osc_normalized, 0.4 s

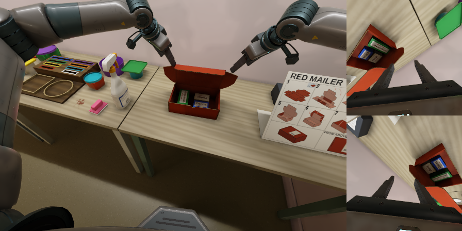R 734 -227 1016, 55 14 -82, -49 85 -19, 72. L 765 106 1017, 52 -23 -82, 64 74 19, 72. Base. Camera 133 8 1351, 64 7 -76, 11 -99 0

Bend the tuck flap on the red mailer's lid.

[-0.128, 0.098, -0.336, -0.008, -0.042, -0.028, 0.05, -0.088, 0.065, -0.336, -0.010, -0.043, -0.027, 0.04, 0.000, 0.000, 0.000]
